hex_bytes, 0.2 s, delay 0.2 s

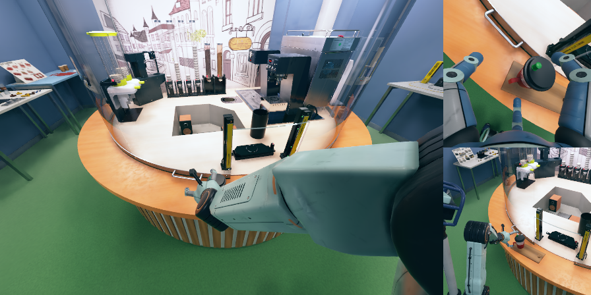R -67 493 368, -21 65 73, 97 7 22, 123, tips 0 -70 147, 60 35 146, -60 35 147. Base. Camera 612, 0 62 79, 100 0 0

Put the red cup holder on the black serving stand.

77182F7AD5B08E36B021C800800800800800800800800800800800800
